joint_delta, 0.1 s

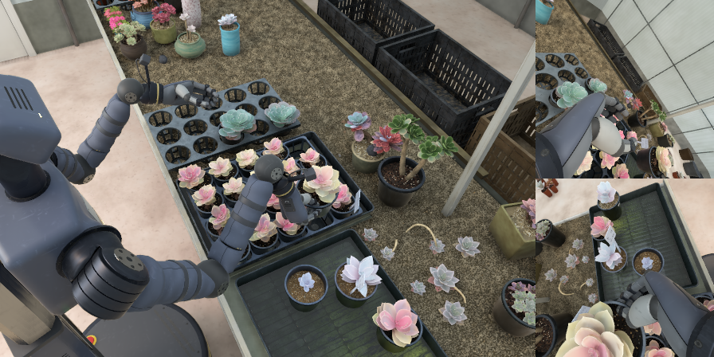R joints 33 -1 -9 98 -24 -113 149, 611 -251 936, 77 -4 -63, -52 -61 -60, 1, tips 15 37 123, 21 52 126, 3 55 125, -12 51 122, -27 49 109. L joints 20 23 0 122 46 -66 89, 574 158 1094, 38 -91 -15, -87 -41 27, 43, tips 15 -18 124, 21 -76 126, 4 -76 125, -12 -77 122, -27 -78 109. Torso joints 694. Camera 46 -668 1903, 43 47 -77, 74 -68 0

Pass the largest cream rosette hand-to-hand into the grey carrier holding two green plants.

R485498474538532501456499t505538479i498474485m502486492r502490495l499501500 L509452443524373428601482t500491500i500511500m500511500r500511500l500511500
